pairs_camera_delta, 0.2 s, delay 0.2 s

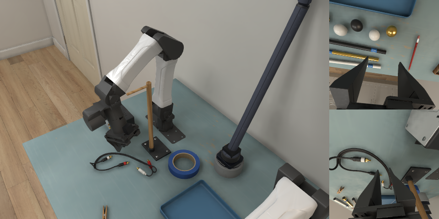R -163 138 1047, 25 83 49, 55 -54 64, 26. L 76 431 600, -6 76 65, 56 56 -61, 75. Camera 831, 0 -75 -66

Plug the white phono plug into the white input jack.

R: position x=+0 y=+5 z=+2 rotation rx=+0.0 ry=-0.9 rz=-0.8
